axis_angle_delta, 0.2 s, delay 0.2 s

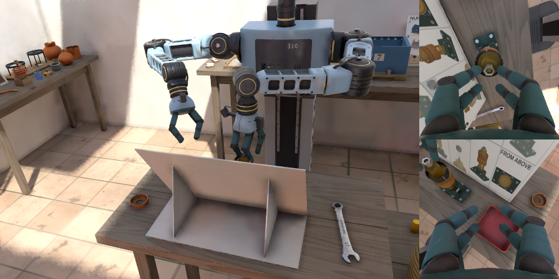R 449 -247 958, 47 33 -82, 58 -82 0, 36, tips 19 -26 131, 19 26 131, -19 26 131, -19 -26 131. L 484 -37 948, 0 0 -100, -95 32 0, 24, tips 19 20 131, 19 -20 131, -19 -20 131, -19 20 131. Base. Camera 1336 197 1503, -80 -34 -50, -34 94 -9

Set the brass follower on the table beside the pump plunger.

right gripper: 3.6; index: 0.0 0.0 0.0; middle: 0.0 0.0 0.0; ring: 0.0 0.0 0.0
left position: 0.6 -0.3 -0.1; rotation: 0.00 0.00 -1.00 21.1; gripper: 2.5; index: 0.0 -0.1 0.0; middle: 0.0 0.1 -0.1; ring: 0.0 -0.1 -0.1
base: 0.0 0.0 0.0
